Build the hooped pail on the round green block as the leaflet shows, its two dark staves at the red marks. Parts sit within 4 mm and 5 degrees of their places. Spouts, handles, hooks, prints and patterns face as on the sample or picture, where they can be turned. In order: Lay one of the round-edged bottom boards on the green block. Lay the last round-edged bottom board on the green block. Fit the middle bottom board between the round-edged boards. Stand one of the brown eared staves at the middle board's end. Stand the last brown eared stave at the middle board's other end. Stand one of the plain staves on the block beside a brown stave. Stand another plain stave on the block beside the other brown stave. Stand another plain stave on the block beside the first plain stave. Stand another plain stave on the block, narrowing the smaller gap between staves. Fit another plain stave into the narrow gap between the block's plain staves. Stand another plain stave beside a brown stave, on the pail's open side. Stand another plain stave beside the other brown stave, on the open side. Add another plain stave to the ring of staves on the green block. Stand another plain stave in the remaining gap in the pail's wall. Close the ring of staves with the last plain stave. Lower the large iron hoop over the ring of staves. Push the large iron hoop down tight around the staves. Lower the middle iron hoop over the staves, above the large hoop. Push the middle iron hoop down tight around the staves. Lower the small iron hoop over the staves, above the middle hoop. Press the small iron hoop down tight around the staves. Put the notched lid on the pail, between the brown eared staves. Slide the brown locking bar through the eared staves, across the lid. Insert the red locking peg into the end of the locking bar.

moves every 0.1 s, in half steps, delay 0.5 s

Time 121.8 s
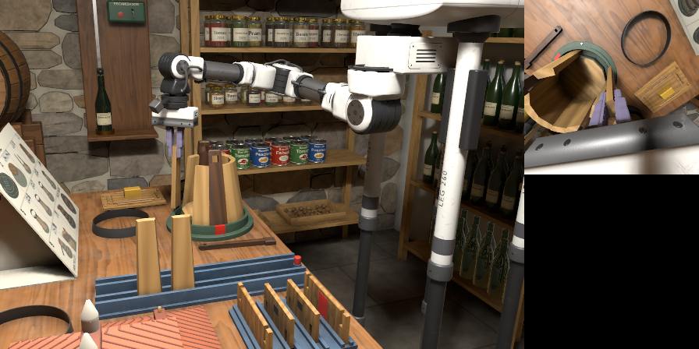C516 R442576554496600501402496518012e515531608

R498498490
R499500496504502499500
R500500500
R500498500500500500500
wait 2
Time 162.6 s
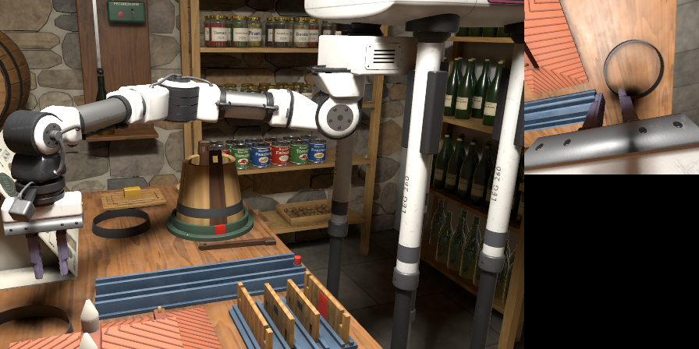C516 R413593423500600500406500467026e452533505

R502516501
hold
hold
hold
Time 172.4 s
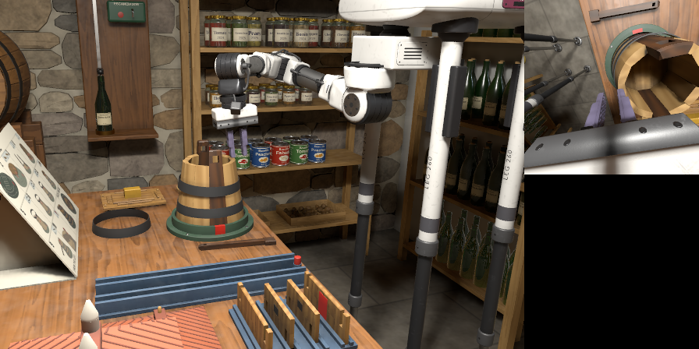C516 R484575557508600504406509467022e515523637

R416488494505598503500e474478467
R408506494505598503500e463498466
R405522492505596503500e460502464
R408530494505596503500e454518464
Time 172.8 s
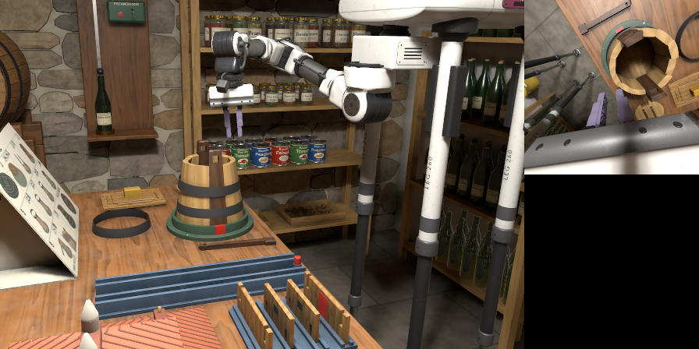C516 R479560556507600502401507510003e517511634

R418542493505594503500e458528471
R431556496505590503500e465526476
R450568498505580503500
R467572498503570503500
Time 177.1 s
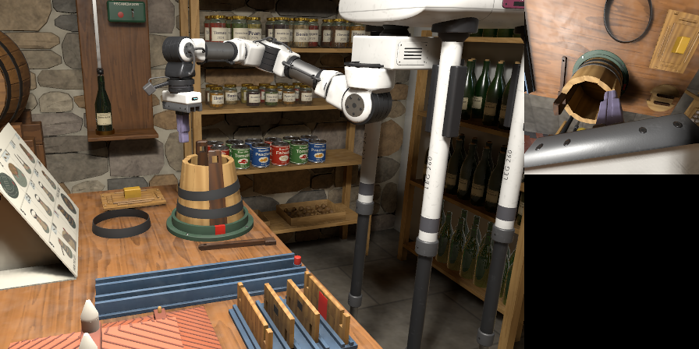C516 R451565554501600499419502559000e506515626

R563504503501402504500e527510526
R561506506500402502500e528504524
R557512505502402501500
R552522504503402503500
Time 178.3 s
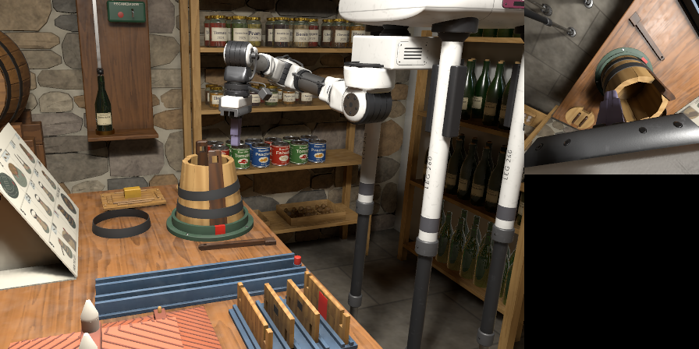C516 R483572557495600499485498401000e519529641

R498530499
R500524500
R502518501
R502522501
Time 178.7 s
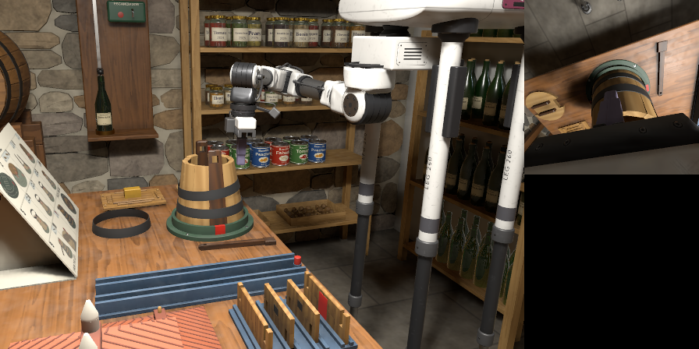C516 R485585557495600499532500405000e519538642

R502526501
R500524502
R500520500
hold
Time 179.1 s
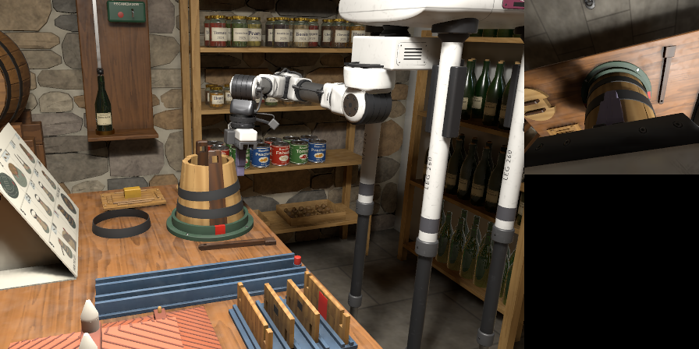C516 R485590557494600498535501406000e519540642

hold
hold
R496514501
R497516503
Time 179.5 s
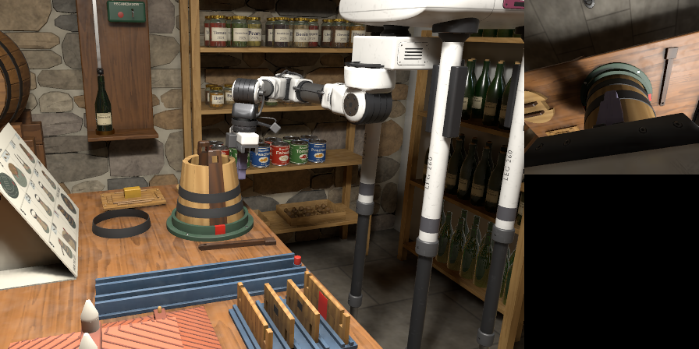C516 R486593557493600498535501406000e520541643

hold
hold
hold
R496500501
R499486502
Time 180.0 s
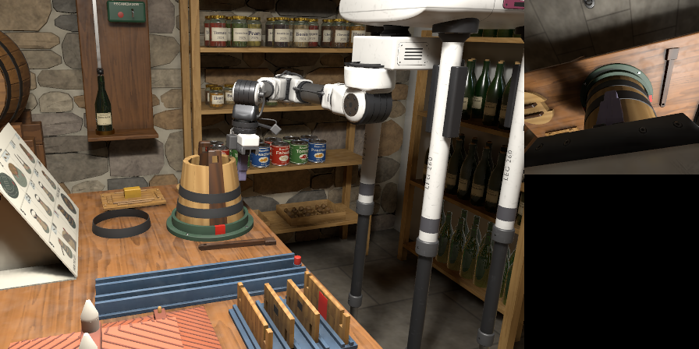C516 R486594557494600498535501406000e520542643

R500478502
R502476501
R502484500
R500494500
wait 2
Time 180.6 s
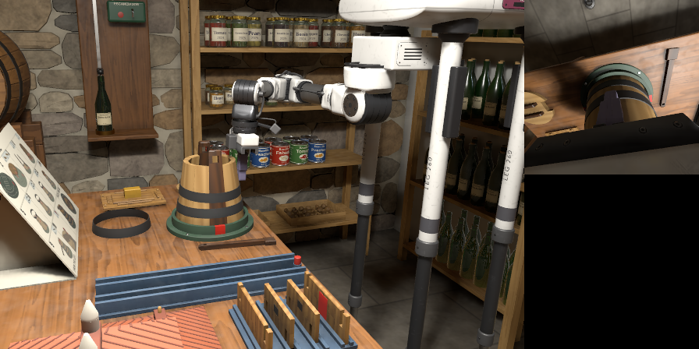C516 R486592557494600498535500406000e520540643

hold
R502478500500502500526
R504454499500504500500
R493422498500508498500
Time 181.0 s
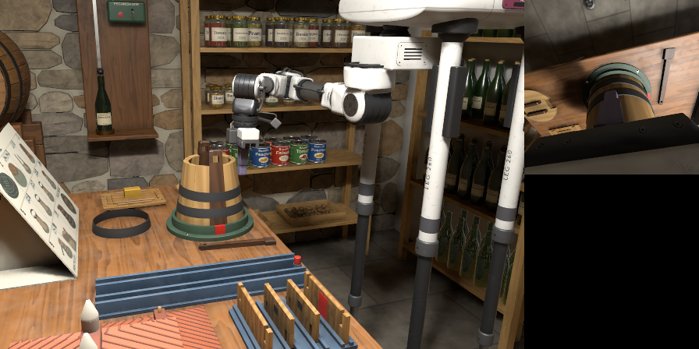C516 R486589557494600499534501406000e520539643

R475404492498512499500
R443412479496516499500
R414438467496518499500
R394474460495518497500
R385502458493518498500
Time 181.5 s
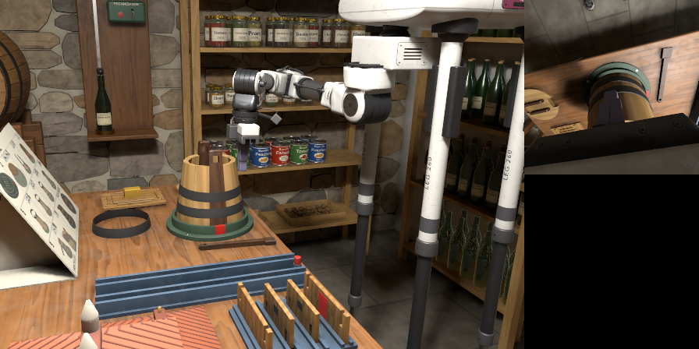C516 R486583557494600499533501405013e520535642

R380518457494518499500
R380524457496518499500
R380526457496518501500
R380528457496516501500
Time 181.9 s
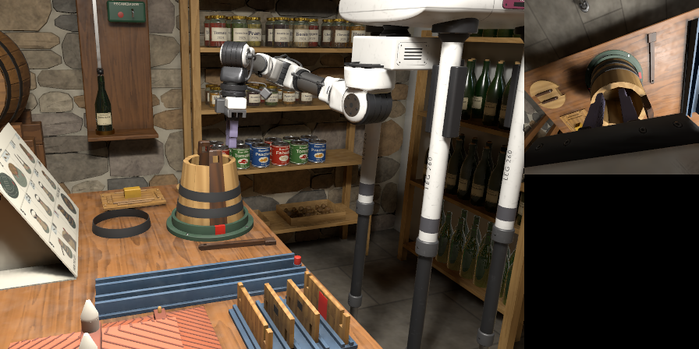C516 R474567552495600496522497402026e511527634

R379528457496516499500
R379528457496516499500
R380532457496518499500
R385540460496518501500
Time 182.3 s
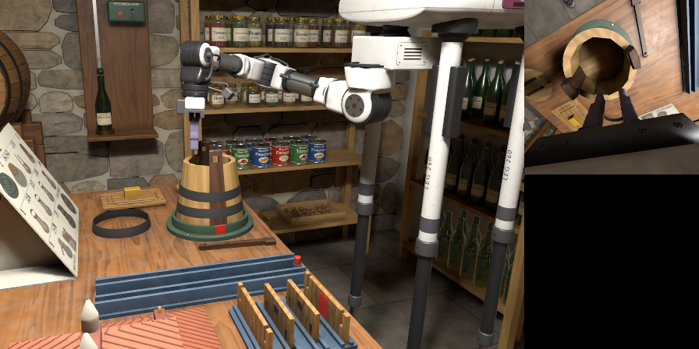C516 R450570544497600493509493401026e498529621

R396560463496518501500
R412580470496516499500
R441592479498514499500
R469588489498512500500
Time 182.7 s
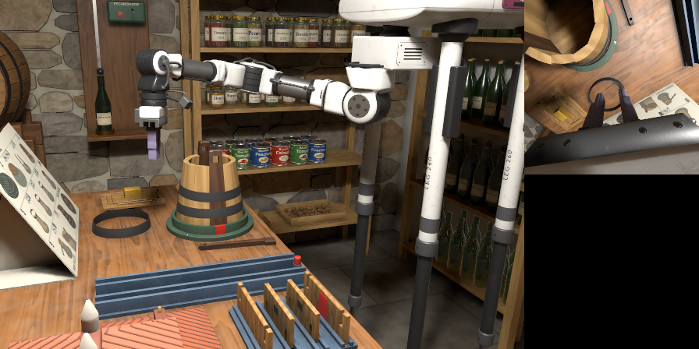C516 R426575535498599490498490401026e487532604

R487568497
R494542501
R500520500
hold
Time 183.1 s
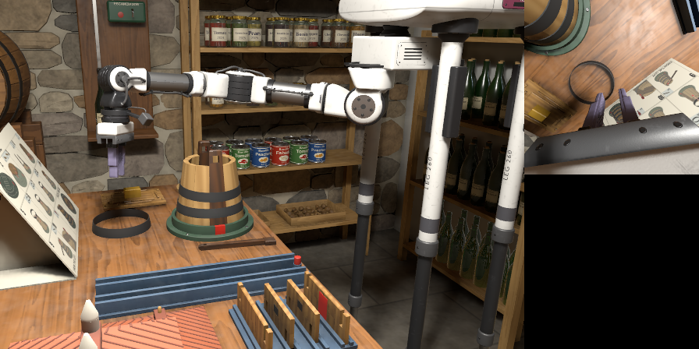C516 R406587528498599487486487402026e481539586

hold
hold
hold
R497526497
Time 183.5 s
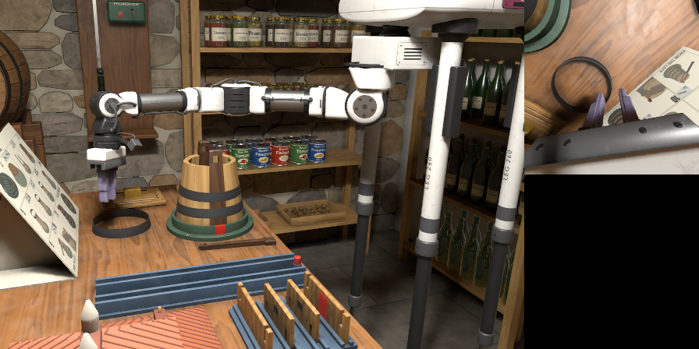C516 R404599527497599486482486403026e481544585

R497554495
R498578490
R498580490
R498566492
R499544494
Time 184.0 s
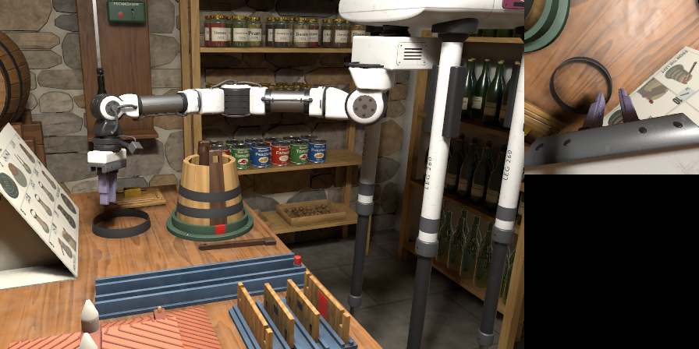C516 R404600527497599486482486403026e481544585

R499522496
hold
hold
R500500502500500500474
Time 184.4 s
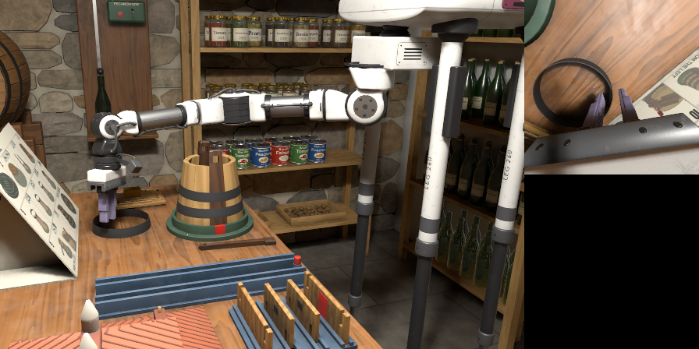C516 R403615525497599486482486403026e480552582

hold
R500500500
hold
hold
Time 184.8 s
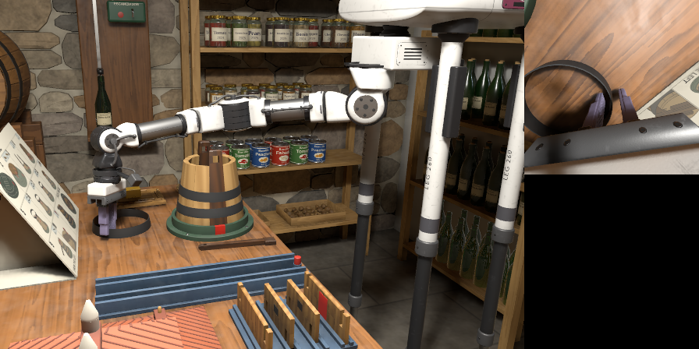C516 R403619524497599486482486403026e481553581

hold
hold
hold
hold
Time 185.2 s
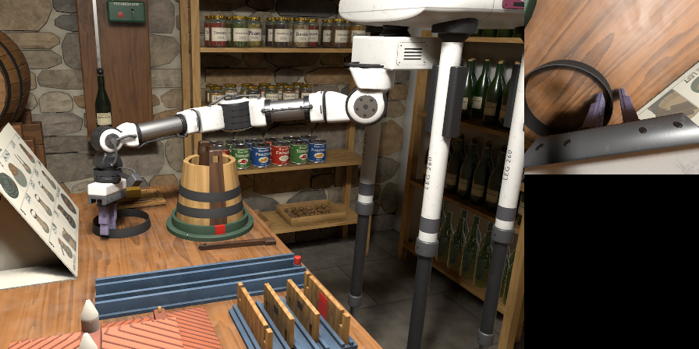C516 R403619524497599486482486403016e481553581

hold
R500480500500502500500
R500456500500504500500
R500422500500510500500
R500400502502518500500
R505384503502524500500
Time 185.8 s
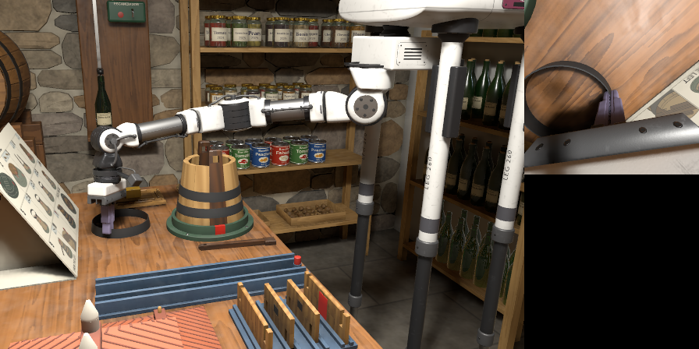C516 R403619524497599486482486403001e481553581

R512378505501528498500
R523380511501532498500
R539384517502534500500
R558394525502538500500
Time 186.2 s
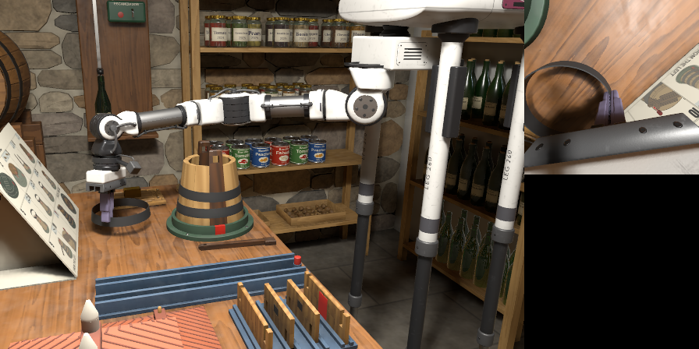C516 R403605525496599486475486404001e480546583

R571402530502540500500
R583414535500542498500e535458578
R591424537500542500500
R595430543500542500500
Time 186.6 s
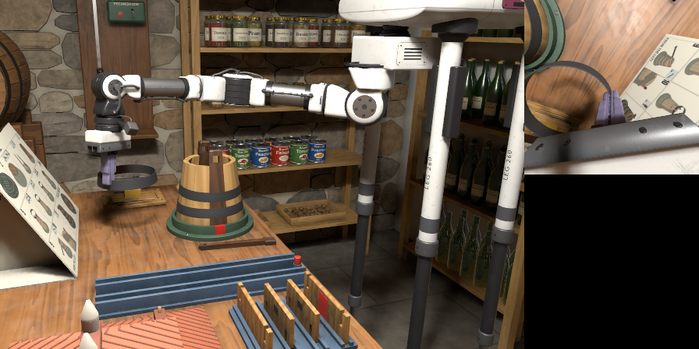C516 R408581526494599488455487412001e482534589

R596432540500542500500
R594442539500544498500
R587462536500544498500
R564502528500538500500
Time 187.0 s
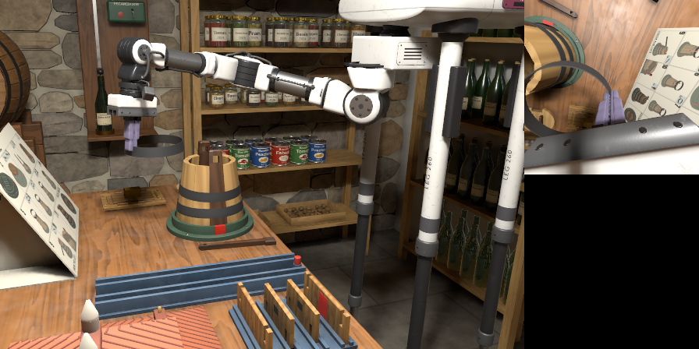C516 R424563533490599491431487428001e489524604

R539536517498530500500
R516548506498520499500
R505536503
R500518500
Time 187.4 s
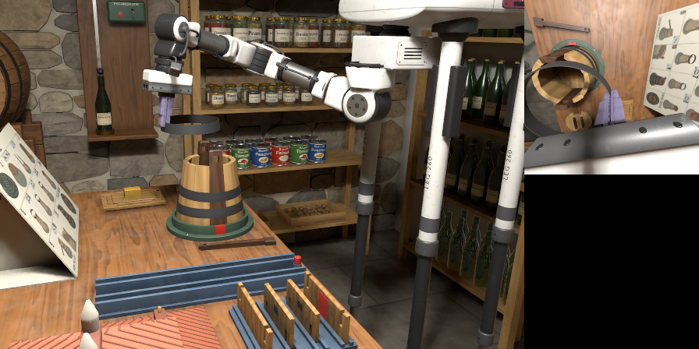C516 R443552541488599494413486452001e499515618

R500504500500500500500
R500500500
hold
hold
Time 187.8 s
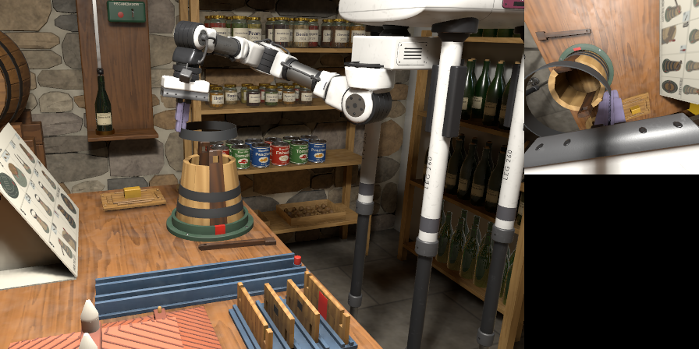C516 R448559544486599495407486467001e502517623

R500524500501500498500
R501550498501502498500
R501566498501502496500
R501564498501502496500
R500550498501502498500
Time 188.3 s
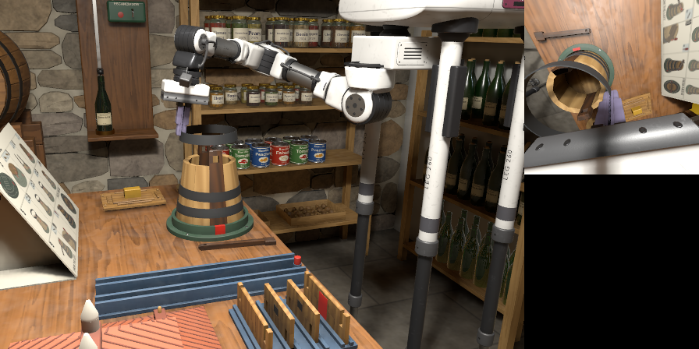C516 R448560544486599495407485467001e502518623

R501536498
hold
R502506500500500500521
hold
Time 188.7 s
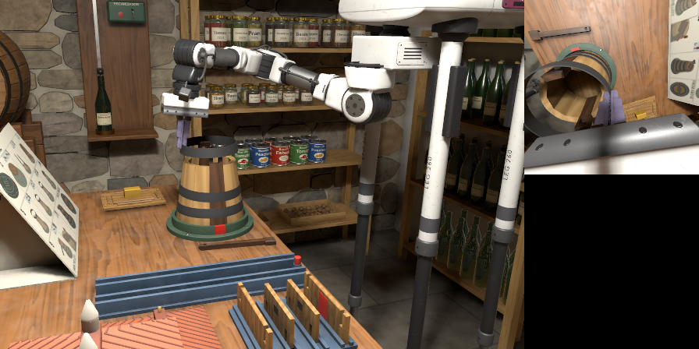C516 R448571543488599496406488468001e501523623

hold
hold
hold
hold
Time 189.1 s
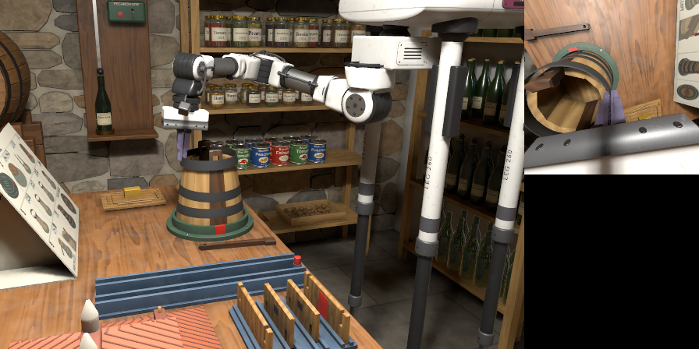C516 R448576543488599497406488468001e500525623

hold
hold
R500480502500504500500
R501454504500512500497
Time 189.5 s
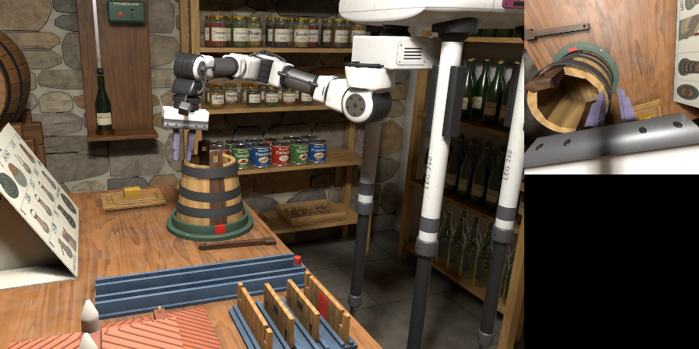C516 R448576543489599497406488468022e500525623

R504422507500536498500
R510404514500562498500
R519406528501580498500
R529420542501588498500
R538444555502590500500
R541470560502590501500e548464529
R540504554504590501500e532498531
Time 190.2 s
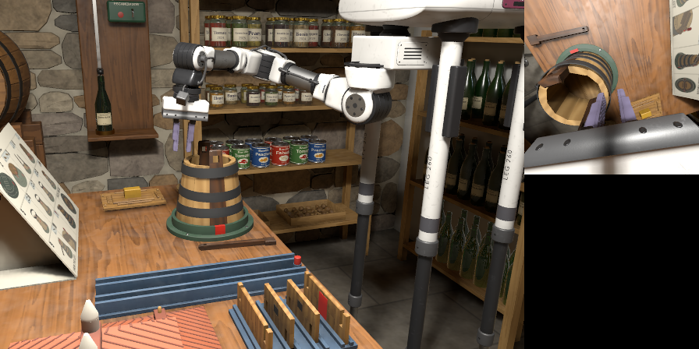C516 R449565544489599498402489485019e502516622

R531534544503588503500e521512526
R520558530503578503500
R511566518503566505500
R506560509503546503500
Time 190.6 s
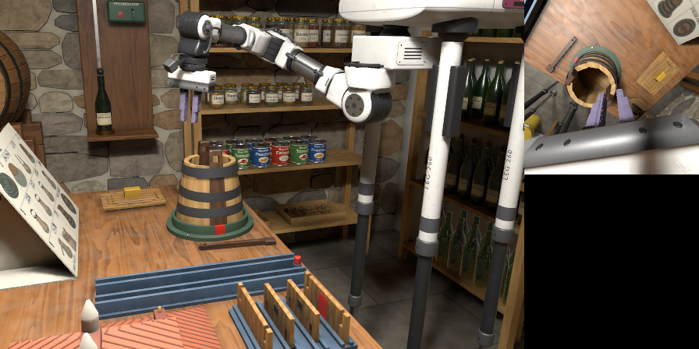C516 R455551553490599506411489543019e511505625

R503550503503530503500
R500536502500514502500
R499528502500506500494
hold
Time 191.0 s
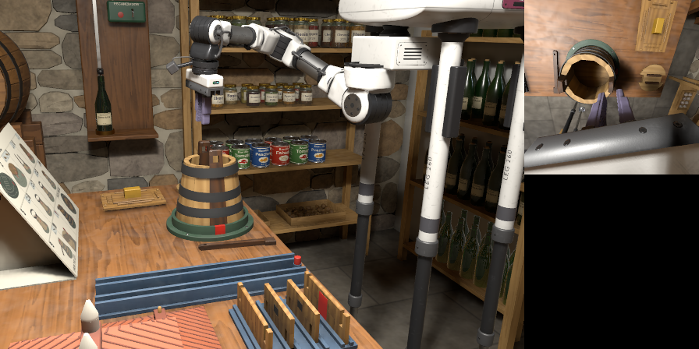C516 R461558561493599512449486585019e514507629

R500506500
hold
R500500500
hold
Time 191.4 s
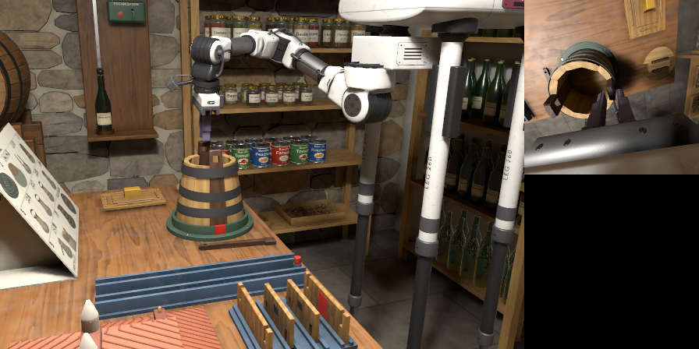C516 R461567562494599515467484593019e513508630

hold
R499508502
R499516502
R499520502
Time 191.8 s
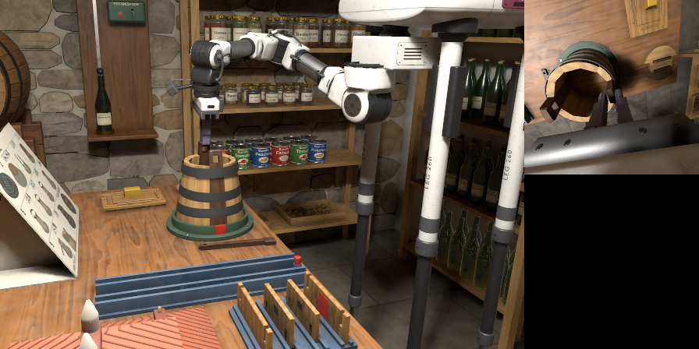C516 R461569562494599515467484593013e513509630

R499520502
R499520504
R499520504
R497520505
R497520503
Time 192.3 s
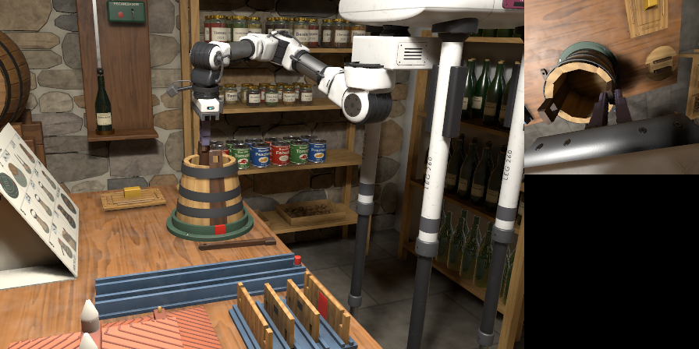C516 R461571562494599515467484593013e513510630

R499520502
R499524504
R497522505498500499500
R497522505
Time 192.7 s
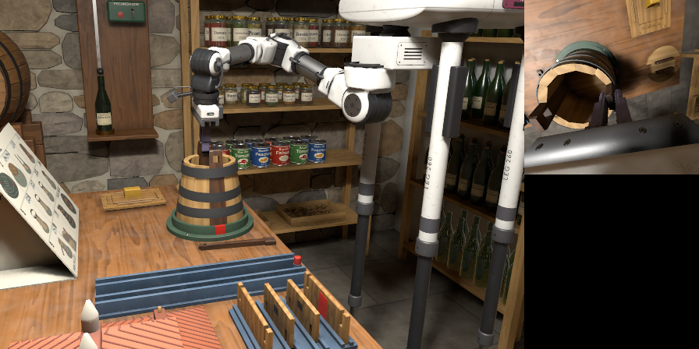C516 R460575563494599515467484593013e513511631

R497526505
R497532505
hold
R499520502
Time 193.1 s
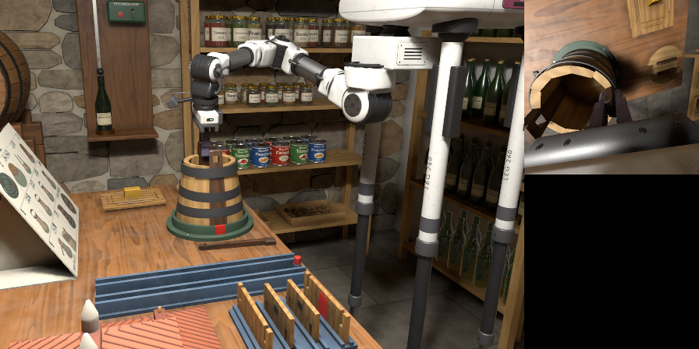C516 R460578564494599515467484593013e512513631

hold
hold
R499522502
R499526502
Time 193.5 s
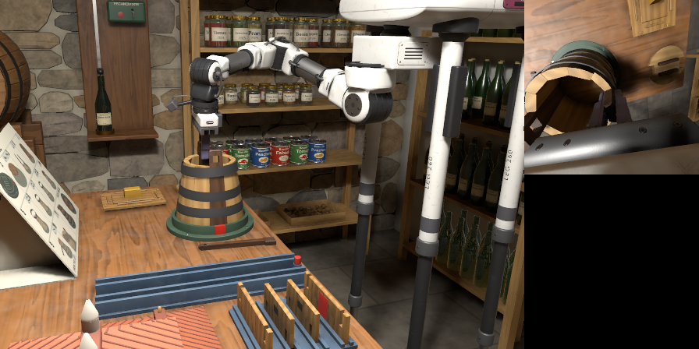C516 R460580564494599514467485593014e512514631

R499526502
hold
R499522502
hold
hold
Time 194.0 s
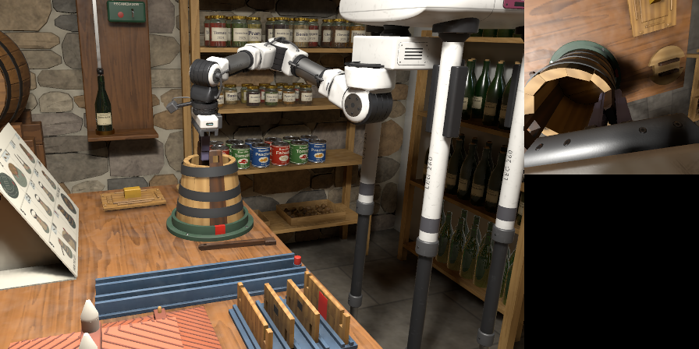C516 R460581564494599514467484593014e512514631

R498516500
R498510500
R500504500
R500500500498500499510
hold
R500500498498500500500
hold
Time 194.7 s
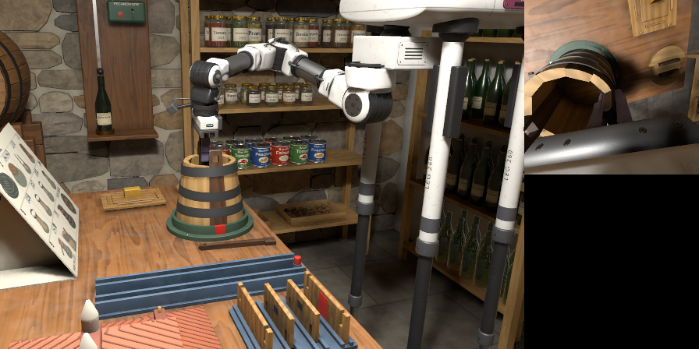C516 R460581565494599515467484593014e512514631

hold
hold
R500496500
R501478498
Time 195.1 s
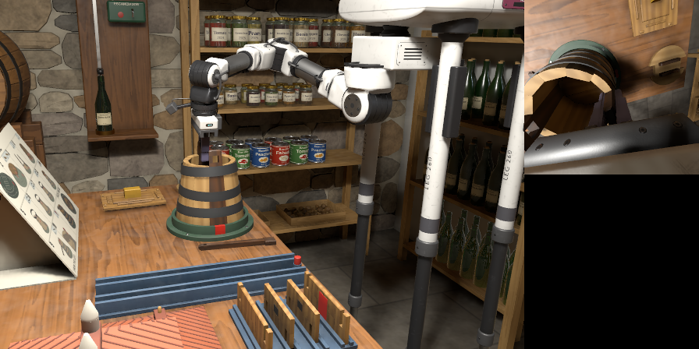C516 R460581565495599514467485593013e512514631

R501458496
R502442493
R502436491
R502434491500502500500
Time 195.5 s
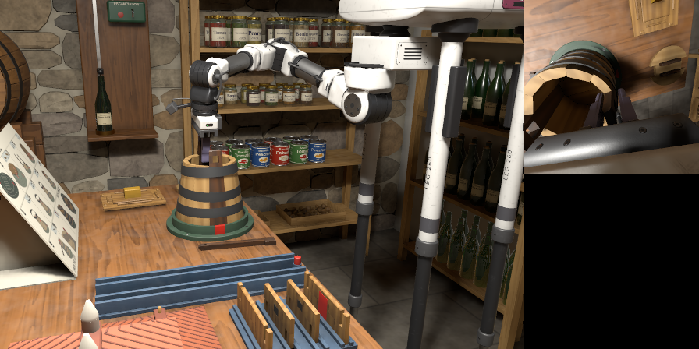C516 R460581564495599514467485593024e512514632

R498440492496506499500
R478470495491516498500
R455504494487526497500
R438536492485532497500
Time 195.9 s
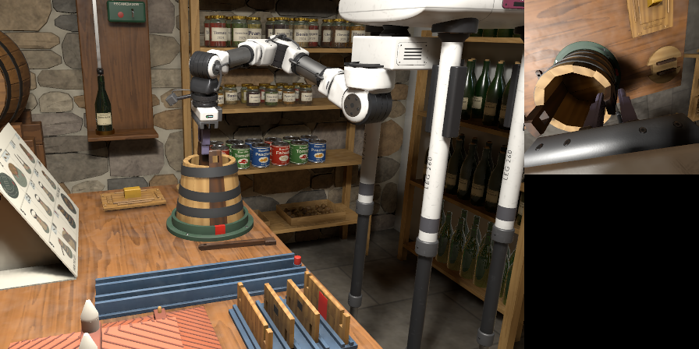C516 R460572563495599514467485593024e514509630

R434550491485532497500
R455548494489524497500
R479536497493512498500
R496520499496504501500
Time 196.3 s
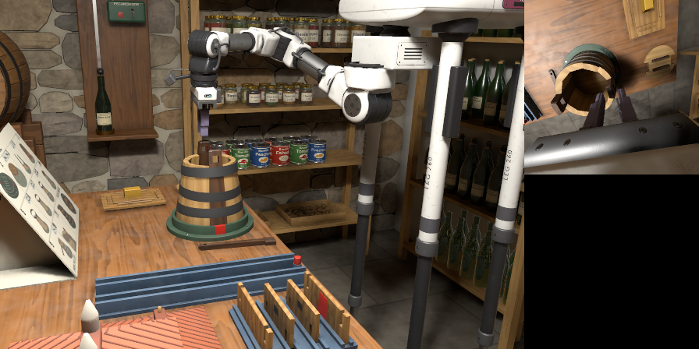C516 R458563562496599510474489596024e513508629

hold
hold
hold
hold
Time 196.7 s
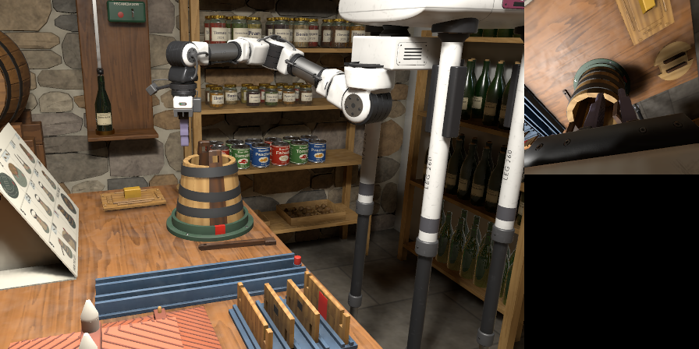C516 R447572560500600501492499600024e508514627

R503478497500498500496
R508458492498494499500
R526444471493486498500
R547450449491480496500
R569468428491476496500
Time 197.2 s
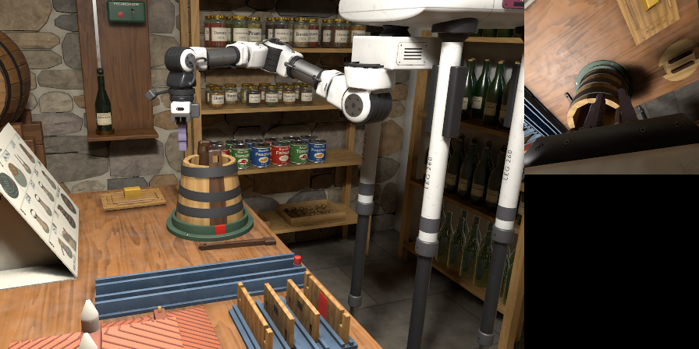C516 R447573560499600500493500600024e508515628

R581488417489476497500e490506494
R577500420489478498500e486514493
R565504431491482498500e486512491
R543516455493488498500e488512493
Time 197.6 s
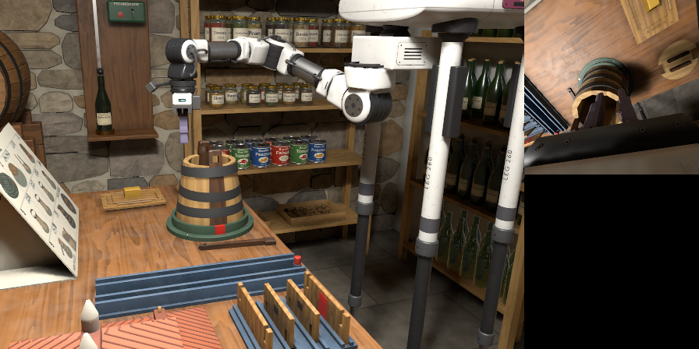C516 R450565557500600497487503599021e509512627

R523526476495492497500
R508532492
R503526495498498500493
R500516498
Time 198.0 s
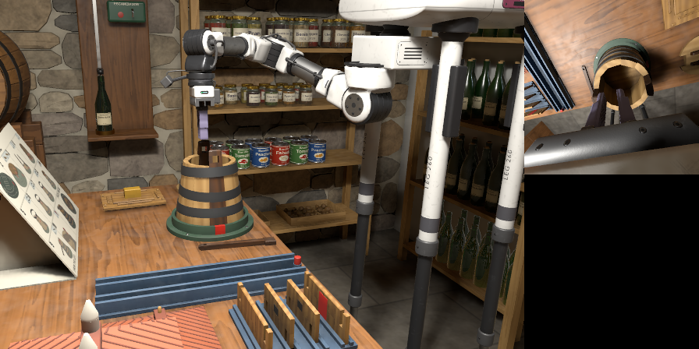C516 R465562541503600491471509595020e506513625

hold
hold
R500502500
R500508500
